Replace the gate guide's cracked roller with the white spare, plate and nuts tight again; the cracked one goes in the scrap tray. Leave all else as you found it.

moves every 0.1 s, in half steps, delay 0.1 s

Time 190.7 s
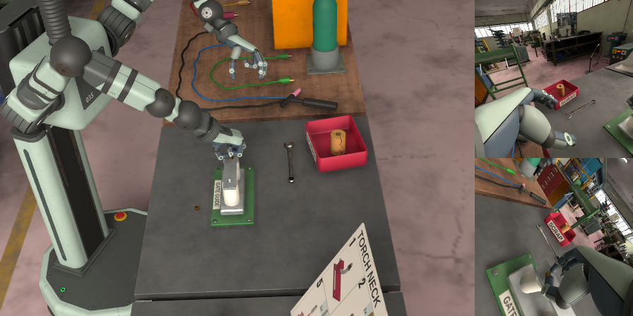C540 R473788587500600500597500523002t514527590i515548593m506536554r491535549e390700584 L486763645496577436400500507060t513497604i520425606m505424606r491466555e439710740

R496502498500528500500
R496502498498528501500
R496502498498528501500
R496502498500526500500
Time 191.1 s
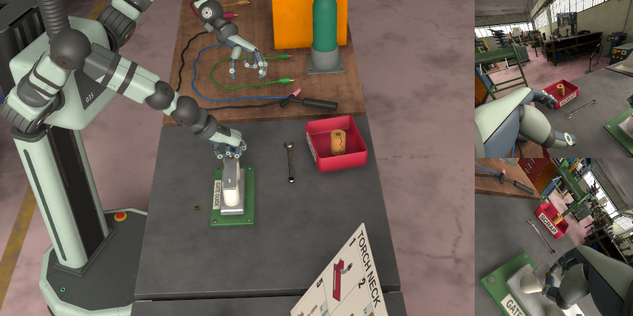C540 R473788587500600500600500504003t513527590i515548593m506537553r491535547e390698589 L486763645496577436400500507060t513497604i520425606m505424606r491466555e439710740

R496502498500520500500
R496502498500514500500
R496500498500494500500
hold
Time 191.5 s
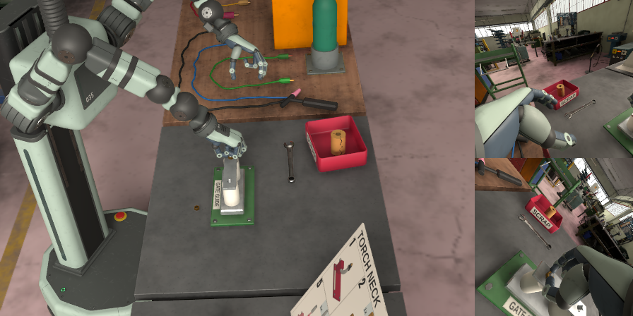C540 R473788587500600500600500492003t513527590i515548593m506537553r491535547e390698590 L486763645496577436400500507060t513497604i520425606m505424606r491466555e439710740

hold
hold
hold
Rt502512494i503487492
Rt501500500i500499500
